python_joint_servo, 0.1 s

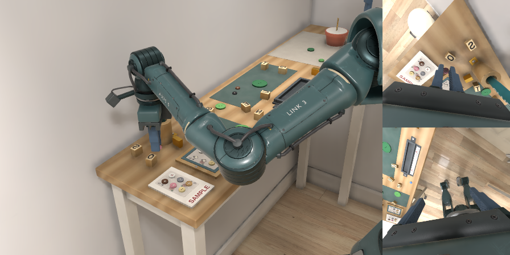R joints 119 4 -84 89 -61 98 -92, 346 63 1177, 0 0 -100, 0 -100 0, 110. L joints -50 53 74 95 67 -108 53, 156 662 947, 1 1 -100, 100 -8 1, 15. Torso joints 406. Base. Camera -677 561 1508, 85 1 -53, -2 -100 -6
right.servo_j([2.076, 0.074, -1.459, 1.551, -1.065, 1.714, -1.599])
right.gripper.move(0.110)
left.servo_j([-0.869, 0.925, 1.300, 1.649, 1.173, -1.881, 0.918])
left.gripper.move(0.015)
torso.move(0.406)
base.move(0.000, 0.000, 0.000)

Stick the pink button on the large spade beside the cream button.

left.servo_j([-0.870, 0.840, 1.285, 1.869, 1.198, -1.934, 1.136])
left.gripper.move(0.010)
